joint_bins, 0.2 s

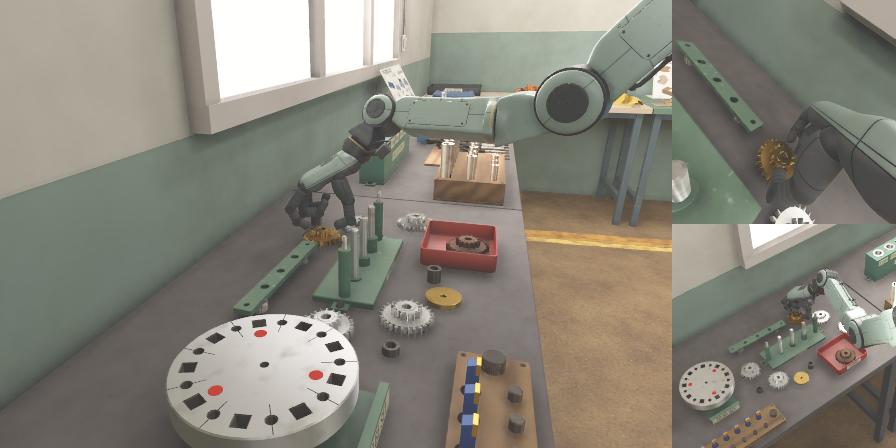R joints 16 33 55 29 -61 -44, 755 -81 23, -1 9 -100, 93 36 2, 30, tips 22 22 130, 22 90 131, 8 53 90, -13 48 80. Torso joints 743. Base. Camera 417 767 395, 32 -87 -37, -94 -34 -1

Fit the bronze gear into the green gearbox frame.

129 131 118 133 132 118 67 128 128 128 128 128 128 128 128 128 128 128 128 128 128 128 128
